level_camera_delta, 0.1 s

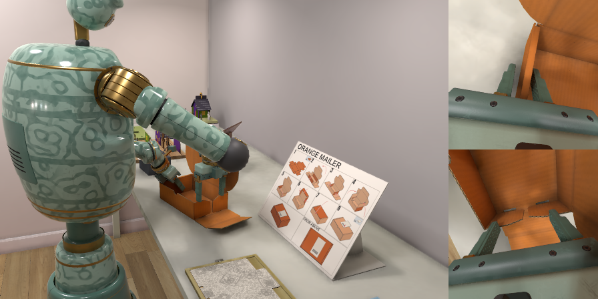R -34 578 1319, -2 100 0, 78 1 62, 88. L -163 624 1504, 47 79 39, 64 -1 -77, 28. Base. Camera 1456, 1 30 96, 100 -3 0

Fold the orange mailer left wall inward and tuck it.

R501505500499500501501 L501503500500500500500
